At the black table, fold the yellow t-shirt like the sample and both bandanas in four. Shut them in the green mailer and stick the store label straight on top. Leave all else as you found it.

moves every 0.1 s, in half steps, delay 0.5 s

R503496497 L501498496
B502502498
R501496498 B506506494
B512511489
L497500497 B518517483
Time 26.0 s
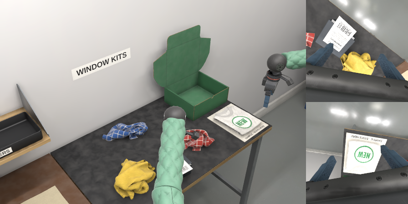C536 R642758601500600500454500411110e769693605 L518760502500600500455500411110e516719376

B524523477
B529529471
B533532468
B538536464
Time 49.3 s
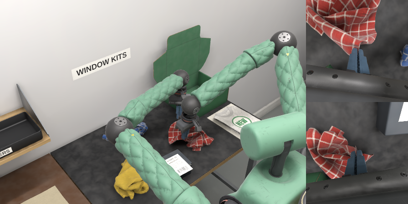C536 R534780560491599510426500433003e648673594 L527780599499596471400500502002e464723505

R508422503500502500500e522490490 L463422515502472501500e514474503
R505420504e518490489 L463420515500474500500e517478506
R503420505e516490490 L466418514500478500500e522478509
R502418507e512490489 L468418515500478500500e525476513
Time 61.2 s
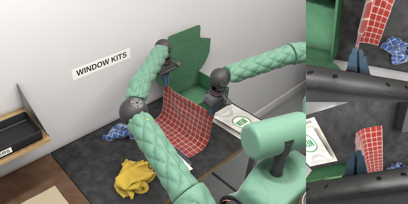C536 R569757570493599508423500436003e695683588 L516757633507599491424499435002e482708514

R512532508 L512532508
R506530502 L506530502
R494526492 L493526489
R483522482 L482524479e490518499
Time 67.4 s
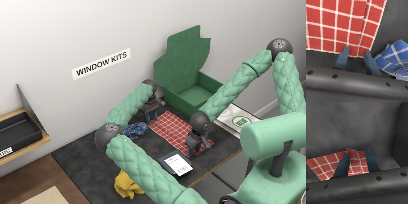C536 R545803551493599508423500436037e645687602 L493803613507599491424499436037e455728497

R499474497 L499476497
Re497510503
hold
hold
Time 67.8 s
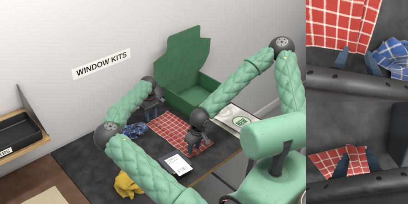C536 R545794551493599508423500436041e648682599 L493794613507599492424500436040e454723496

hold
hold
L501494496
R501498496
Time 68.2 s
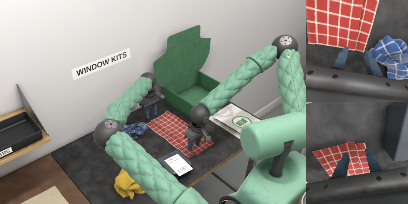C536 R545792551493599507423500436041e649681599 L492792613507599491424500436040e454722496

hold
hold
hold
R495500496500500500497 L496502494500500500497
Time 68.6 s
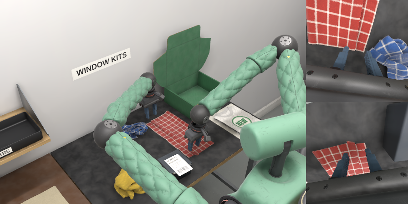C536 R545792551493599507423500436041e649681599 L493792613507599491424500436040e454722496

R489506496500500500491 L490506491
R482514496 L487514489
R478520495502500501487 L485520489
R481524494 L487524487
R487524494500500500500e469524511 L490524491500500500487
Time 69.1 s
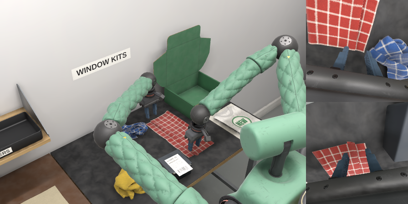C536 R545792551493599507423499436041e649681599 L492792613507599491424500436040e454722496

R494526494e475528513 L496524492
R497528497e475526511 L499526496
R499522497e480520508 L499522496
R499516496e485520508 L499516497
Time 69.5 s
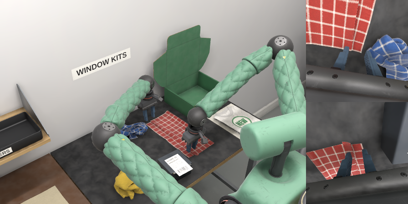C536 R541797550493599508423500436026e642682599 L489797611507599491424500435027e452724494

R499508496 L499506497
hold
hold
hold
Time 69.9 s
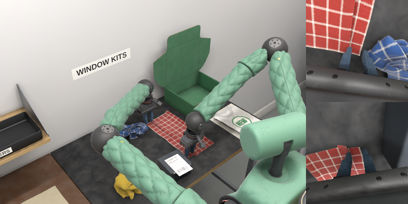C536 R540802550493599507423500436026e639685601 L489803610507599491424499435026e451727494

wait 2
R501500498 L499500496
R501500498500500500495 L501502496501500498495
R499502497 L501502496
R499502497 L501502498500500500500
R499502497 L499502497
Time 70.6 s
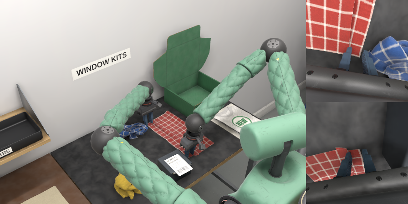C536 R540803550493599507423500436026e638686601 L489803610507599491424500435026e451728494

R501502498 L501502496
R501502498 L499504496
R499502497502500501496 L499504497500500500494
R499504497 L499502497
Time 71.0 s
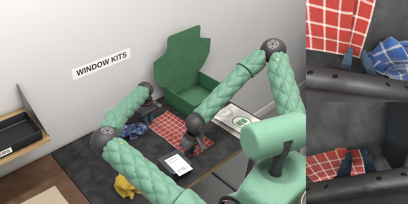C536 R540804550493599507423499436026e638687601 L489804610507599491424500435021e451729494

R499504497500500500495 L499502496500500500496
R499502497
R499502497500500500497 L499504497
hold
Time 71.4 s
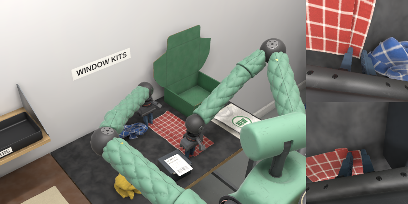C536 R540805550493599508423500436018e637687601 L489805610508599491424500436015e451729494

R499500497500500500495 L499502496500500500494
R499500497499500502495 L499502496500500500494
R499502497
hold
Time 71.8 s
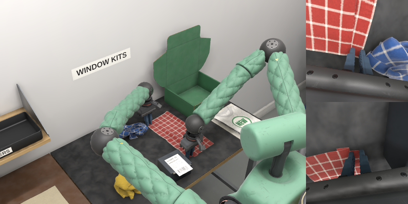C536 R540805550494599508423500436010e637686601 L489805610508599492424500436011e451729494

hold
hold
R499500497
hold
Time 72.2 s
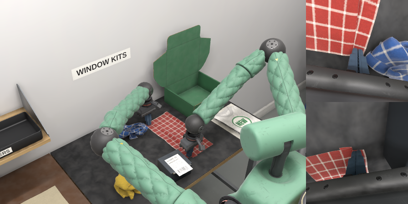C536 R540805550493599508423500436000e637687601 L489805610508599492423501436001e451729494

R499502497500500500500
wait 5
R499500497
hold
hold
R501502498
hold
hold
L501504498
hold
hold
L499502497
hold
hold
L499504496
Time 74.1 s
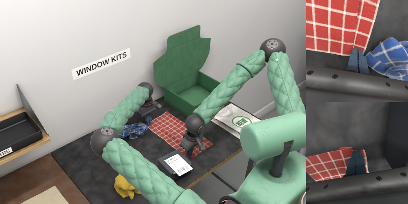C536 R540805550493599508423500436000e637687601 L489805610508599492424501436001e451729494

R499500497
hold
R499502497 L501502498
hold
hold
L499502496
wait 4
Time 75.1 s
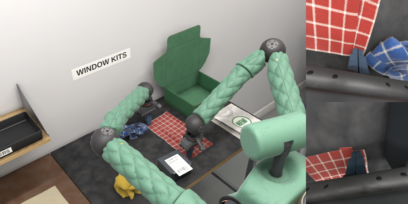C536 R540805550493599508423500436000e637686601 L489805610508599492424501436001e451729494

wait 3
L499504496
hold
hold
L501502498
hold
hold
L499504496
hold
L499502496
hold
hold
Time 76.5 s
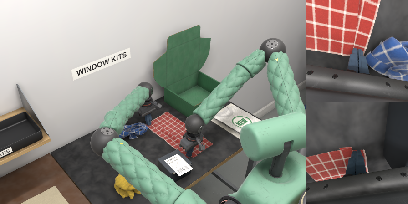C536 R540805550493599508423500436000e637686601 L489805610508599492424501436001e451729494

hold
R499498497
R499496496 L499498497
hold
R499496496500500500510 L501498496497500501509
R501496498
R501496498 L501498498500500500500
hold
R499498497500500500509 L501498498500500500510
R501498498
